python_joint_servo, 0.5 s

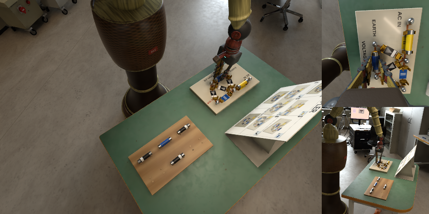R joints -22 32 41 87 0 21 -67, 523 202 906, -1 0 -100, 100 -2 -1, 23. Torso joints 409. Base. Camera 811 -371 1629, -40 26 -88, 60 80 -4
arm.servo_j([-0.386, 0.551, 0.712, 1.516, 0.007, 0.362, -1.173])
arm.gripper.move(0.023)
torso.move(0.409)
base.move(0.000, 0.000, 0.000)

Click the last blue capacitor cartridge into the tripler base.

arm.servo_j([-0.381, 0.526, 0.704, 1.530, 0.004, 0.382, -1.175])
arm.gripper.move(0.034)
